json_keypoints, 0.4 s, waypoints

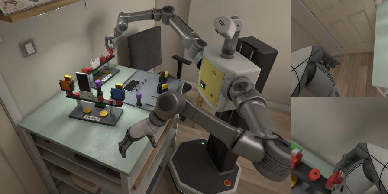R 589 -694 175, 2 0 -100, 74 -67 1, 21, tips 16 32 134, 26 69 135, 7 68 136, -11 47 60. L 604 338 233, 0 0 -100, -100 0 0, 104, tips 9 10 133, 25 -112 135, 6 -113 135, -11 -113 131. Base. Camera 710 848 872, -20 -77 -61, -97 25 0
{"right": {"points": [587.2, -693.7, 295.4, 574.1, -680.3, 175.2, 604.3, -707.3, 175.7], "thumb": [15.5, 31.8, 133.8], "index": [26.1, 68.6, 135.4], "middle": [7.0, 68.4, 135.5], "ring": [-11.1, 46.6, 60.2]}, "left": {"points": [603.9, 338.1, 353.1, 541.8, 338.3, 233.2, 665.5, 338.4, 232.9], "thumb": [8.8, 9.9, 133.1], "index": [24.9, -112.4, 134.9], "middle": [6.5, -112.6, 135.3], "ring": [-11.3, -113.2, 131.3]}, "base": [0.0, 0.0, 0.000]}

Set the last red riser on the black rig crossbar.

{"right": {"points": [586.9, -693.3, 285.4, 579.4, -685.7, 165.2, 598.7, -703.0, 165.7], "thumb": [16.5, 53.8, 126.8], "index": [23.7, 57.2, 131.5], "middle": [5.9, 56.9, 130.4], "ring": [-11.1, 46.0, 60.2]}, "left": {"points": [603.9, 338.0, 353.1, 541.9, 338.2, 233.2, 665.6, 338.2, 233.0]}, "base": [0.1, 0.1, 0.000]}
